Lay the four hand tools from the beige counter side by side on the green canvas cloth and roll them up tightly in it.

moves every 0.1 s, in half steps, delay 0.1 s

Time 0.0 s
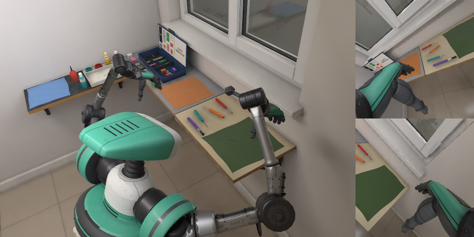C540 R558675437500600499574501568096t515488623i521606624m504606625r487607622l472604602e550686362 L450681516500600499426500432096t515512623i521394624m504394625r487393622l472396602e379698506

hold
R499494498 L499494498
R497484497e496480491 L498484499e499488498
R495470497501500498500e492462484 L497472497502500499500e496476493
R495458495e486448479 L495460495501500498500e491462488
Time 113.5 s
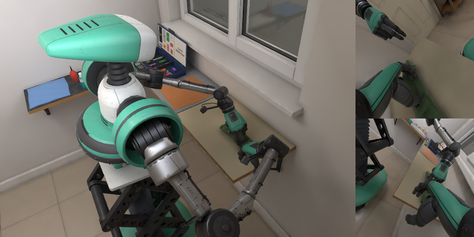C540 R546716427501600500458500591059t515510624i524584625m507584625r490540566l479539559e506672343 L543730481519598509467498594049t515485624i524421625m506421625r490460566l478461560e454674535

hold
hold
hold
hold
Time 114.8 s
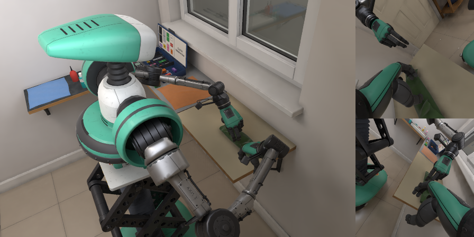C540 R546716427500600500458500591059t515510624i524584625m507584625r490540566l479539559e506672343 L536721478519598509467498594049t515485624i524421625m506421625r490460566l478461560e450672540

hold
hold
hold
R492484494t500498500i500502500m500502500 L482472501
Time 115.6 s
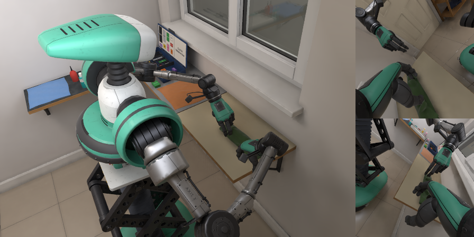C540 R543708425501600500458500591069t515505624i524589625m507589625r490540566l479539559e506668339 L525709480517598508463499593057t515489624i524417625m507417625r490460566l478461560e442669546

R484462486t500498500i500501500m500502500e492484484 L440466538491478515500t500502500i500498500m500498500
R486462485t500493500i500507500m500507500 L440468540491476515500t500507500i500493500m500493500
R486466487t500489500i500511500m500511500 L440470540491476515500t500502500i500499500m500498500
R492478492t501486499i500511500m500514500 L446472539491478515500t500507500i500494500m500494500e441464528
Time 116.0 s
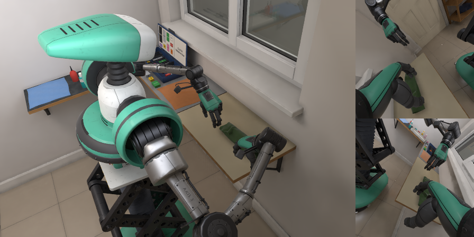C540 R540700422501600500458500591085t514497624i524597625m507596625r490540566l479539559e504664336 L512702488506600503447500585067t515494624i524412625m507412625r490460566l478461560e429663553

L453478533493482512500t500510500i500490500m500490500
Ri500504499 L472486520496488507500t501515499i500487500m500485500
Rt500499500 Lt501513499i500490500m500486500
Li500495499
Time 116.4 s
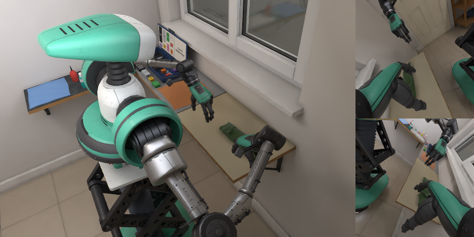C540 R539699421501600500458500591096t515488623i524605624m507606625r490540566l479539559e504664335 L506699492500600500440501580096t515509624i524398625m507397625r490460566l478461560e421658556

Li500496499
hold
hold
hold
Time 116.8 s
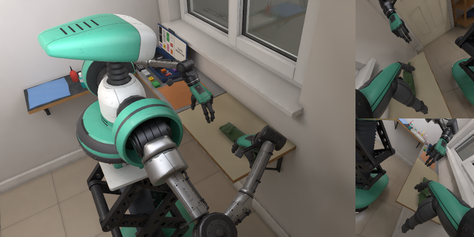C540 R539699421500600500458500591096t515488623i524605624m507606625r490540566l479539559e504664335 L506699492500600500440500580096t515512623i524394624m507393625r490460566l478461560e421658556

hold
hold
hold
hold
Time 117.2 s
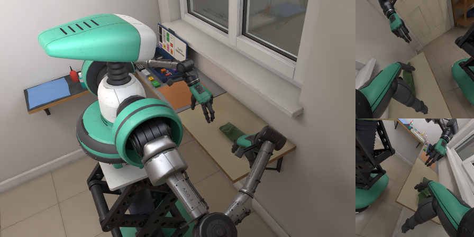C540 R539699421500600500458500591096t515488623i524605624m507606625r490540566l479539559e504664335 L506699492500600500440500580096t515512623i524394624m507393625r490460566l478461560e421658556

hold
hold
hold
hold
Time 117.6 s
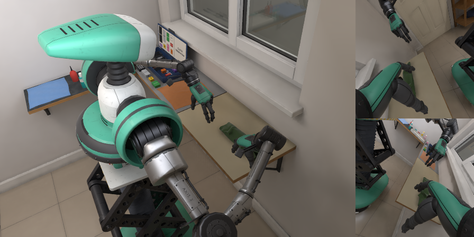C540 R539699421500600500458500591096t515488623i524605624m507606625r490540566l479539559e504664335 L506699492500600500440500580096t515512623i524394624m507393625r490460566l478461560e422658556

done
